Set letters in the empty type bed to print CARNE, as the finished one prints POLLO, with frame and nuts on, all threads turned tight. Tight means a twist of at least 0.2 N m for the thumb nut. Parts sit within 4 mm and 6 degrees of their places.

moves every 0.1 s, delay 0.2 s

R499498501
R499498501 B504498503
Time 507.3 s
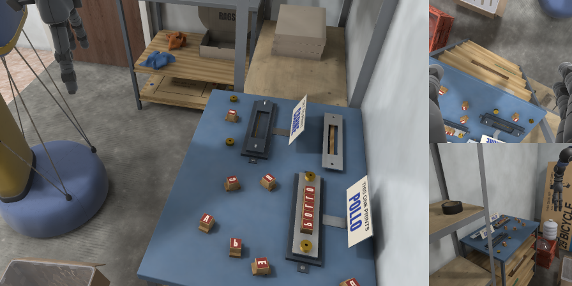C545 R421602426500600500481500598152t500408677i515590678m485590678e322484387

B513493511
B524487522
B535482531
B545478539
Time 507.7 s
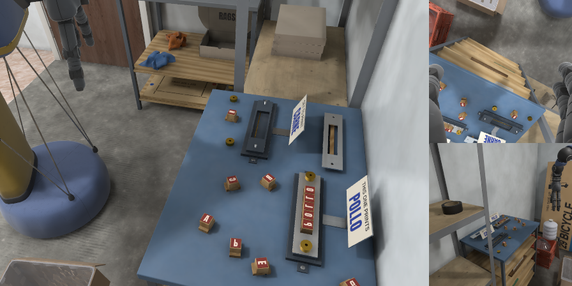C545 R426602428501600500478501598152t500408677i515590678m485590678e327484387

B550475544
B553473548
B553474547
B550476543
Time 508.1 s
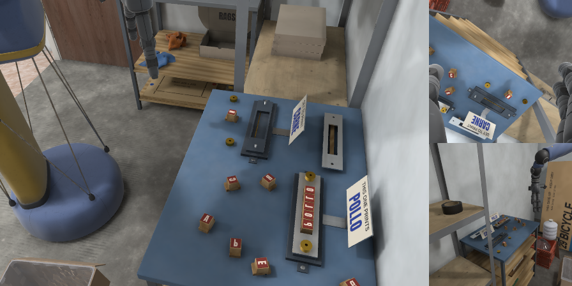C545 R464603441500600500467500594152t500408677i515590678m485590678e366485388

B542479537
B532484529
B521489519
R495497500 B509495508
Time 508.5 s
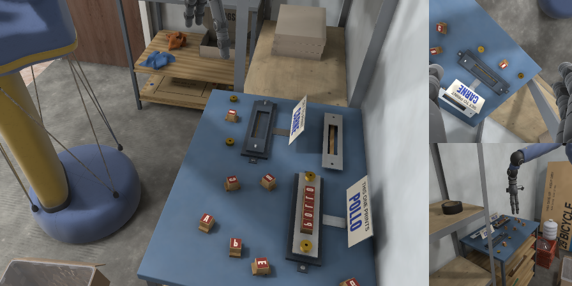C545 R499603460500600500455500589152t500408677i515590678m485590678e409484396

hold
hold
hold
hold
